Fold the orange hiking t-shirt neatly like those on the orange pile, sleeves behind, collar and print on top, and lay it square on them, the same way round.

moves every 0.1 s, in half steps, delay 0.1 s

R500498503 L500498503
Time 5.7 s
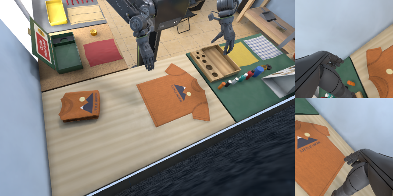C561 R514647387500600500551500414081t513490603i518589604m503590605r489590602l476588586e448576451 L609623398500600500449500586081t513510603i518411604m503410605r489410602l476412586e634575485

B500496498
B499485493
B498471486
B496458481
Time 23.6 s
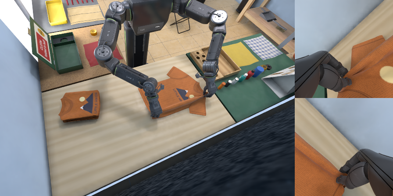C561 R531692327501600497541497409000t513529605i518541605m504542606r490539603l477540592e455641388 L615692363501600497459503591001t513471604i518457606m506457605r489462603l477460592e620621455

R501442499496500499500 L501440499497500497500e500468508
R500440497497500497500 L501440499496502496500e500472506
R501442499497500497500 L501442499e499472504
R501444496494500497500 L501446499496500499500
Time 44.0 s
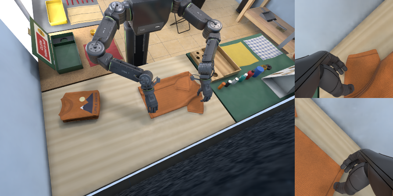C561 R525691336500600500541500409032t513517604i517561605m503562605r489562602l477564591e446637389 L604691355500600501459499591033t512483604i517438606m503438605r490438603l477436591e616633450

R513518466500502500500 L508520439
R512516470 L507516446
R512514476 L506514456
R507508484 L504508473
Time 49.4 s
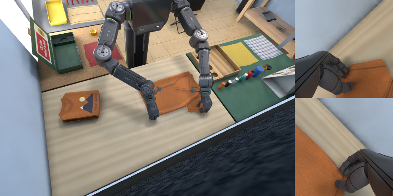C561 R528701330500600500541500409018t512522605i517554605m503552606r489553602l476554592e454643389 L606701342500600499459500591021t512479605i517446606m503445605r490447603l476445591e595642438

Rt501506500i500495500m500494500r500495500l501495500 L500506503t500493499i500507499m500505500r500506500l500505500
Ri500495500m500494500r500495500l500495500 Lt501493500i500506500m500505500r500506499l500504500
Rt500506500i500495500m500494500r500495500l500495500 Li500504500m500505500r500506499l500504500
Rt500507499i500495500m500494499r500495500l500495500 Lt500494500i500505500m500505500r500506500l500505500
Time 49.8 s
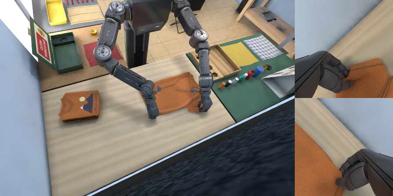C561 R528701330500600500541500409008t512526605i517548605m503544606r489547602l477547592e454642389 L606701342500600500459500591009t512474605i518453605m503451605r490454602l477451592e595642438

Rt500508499i500495499m500495499r500495500l500495500 Lt500492499i500506499m500505500r500505500l500505500
R500504500i500494499r500495500l500495500 Lt500492499m500505500r500504500l500505500
Rt501502499i500495499 L500504503t500494499i500505498m500505500l500505500
Ri500495499 Lt500497499m500505500
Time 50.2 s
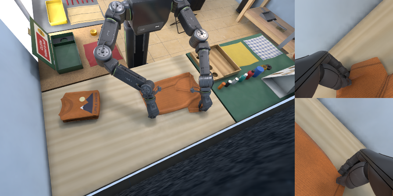C561 R528701330500600500541500409001t512529605i518543605m503541606r489541603l476541592e454642389 L606701342500600500459500591001t512470605i518457606m503456605r489460602l476457592e595642438

Rt501511497m501496498 L500506503t501489497m500502499r500501500
R500504500t503524492i499491496m501493497 Lt503476491i498510496m501505497
Rt505535483i498485492m502490494 Lt505465483i498516493m501507495
Rt505536481i498483491m502489494 L499504504t505463480i498519491m501509495
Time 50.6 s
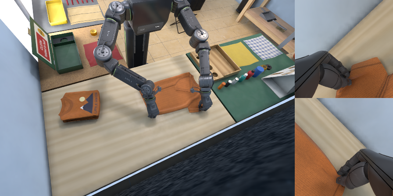C561 R528701329500600500541500409000t512530605i518542605m503540606r489539602l477539592e454642389 L606701342500600500459500591000t512470605i518457605m503458606r489462602l476460592e595642438

Lt506463479i499520490
Ri498482491
Rm502489493 L500506503
Ri498481490
